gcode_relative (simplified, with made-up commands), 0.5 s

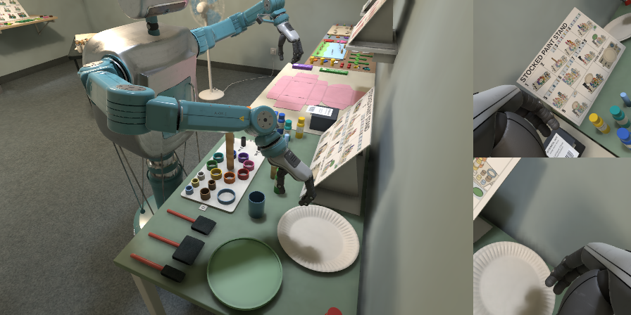R 678 -213 915, 0 0 -100, 99 -12 0, 44, tips 15 17 124, 21 77 126, 4 76 125. L 449 385 1072, 0 0 -100, -96 29 0, 43, tips 15 -18 124, 21 -76 126, 4 -77 125. Base. Camera 777 -721 1419, -37 70 -61, 89 45 -1

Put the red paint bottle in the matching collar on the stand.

T1 G91 G1 X0.1 Y0.5 Z0.0 A-0.2 B-0.1 C0.0 S44.1
M100 (base) 49.9 -68.1 -0.1
